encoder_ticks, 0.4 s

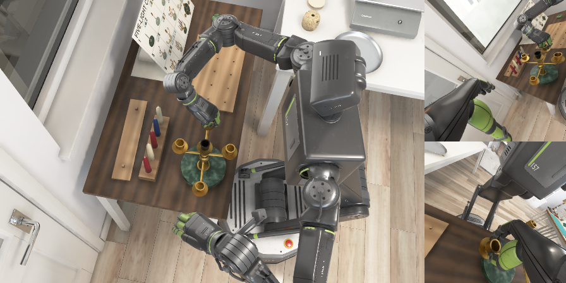R joints 70 37 -72 101 113 -101 -90, 346 -125 161, 0 0 -100, -92 39 0, 21, tips 15 32 123, 26 68 126, 6 68 125, -10 43 56, -22 42 51. L joints 71 79 -27 115 108 -94 0, 358 325 400, 0 0 -100, -76 64 0, 96, tips 15 12 123, 21 -106 124, 4 -106 125, -13 -107 122, -28 -104 102. Torso joints 405. Base. Camera 382 533 1448, -4 -41 -91, -100 -1 5
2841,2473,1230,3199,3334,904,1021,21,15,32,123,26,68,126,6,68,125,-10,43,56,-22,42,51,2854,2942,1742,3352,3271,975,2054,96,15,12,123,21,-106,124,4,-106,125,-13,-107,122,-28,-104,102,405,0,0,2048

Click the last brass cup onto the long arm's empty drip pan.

2839,2470,1226,3182,3319,906,1008,7,17,51,117,22,52,122,6,54,121,-11,42,56,-21,42,51,2856,2938,1741,3350,3269,973,2054,96,15,12,123,21,-106,124,4,-106,125,-13,-107,122,-28,-104,102,405,0,0,2048
